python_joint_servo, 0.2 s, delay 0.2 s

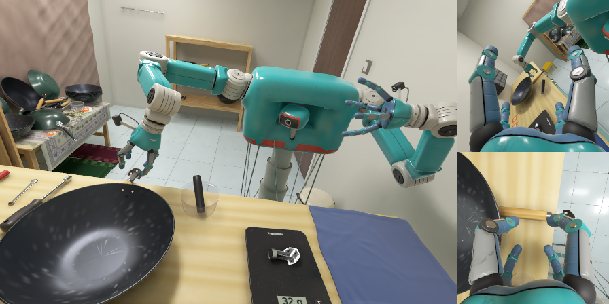R joints 67 89 -65 104 -105 91 71, 446 -528 111, 10 -38 -92, -75 58 -32, 61, tips 0 -37 123, 38 0 123, 0 37 123, -37 0 123. L joints 50 27 -6 110 -65 74 -121, 378 55 338, -23 -97 -7, -97 23 -4, 126, tips 0 73 123, 73 0 123, 0 -73 123, -73 0 123. Torso joints 447. Camera 1000 -269 498, -88 1 -48, -6 99 12
right.servo_j([1.166, 1.553, -1.143, 1.811, -1.825, 1.585, 1.243])
right.gripper.move(0.061)
right.move_thumb(0.000, -0.037, 0.123)
right.move_index(0.038, 0.000, 0.123)
right.move_middle(0.000, 0.037, 0.123)
right.move_ring(-0.037, 0.000, 0.123)
left.servo_j([0.880, 0.468, -0.110, 1.918, -1.142, 1.298, -2.106])
left.gripper.move(0.126)
left.move_thumb(0.000, 0.073, 0.123)
left.move_index(0.073, 0.000, 0.123)
left.move_middle(0.000, -0.073, 0.123)
left.move_ring(-0.073, 0.000, 0.123)
torso.move(0.447)

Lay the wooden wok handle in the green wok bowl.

right.servo_j([1.121, 1.573, -1.155, 1.770, -1.830, 1.544, 1.255])
right.move_thumb(0.000, -0.038, 0.123)
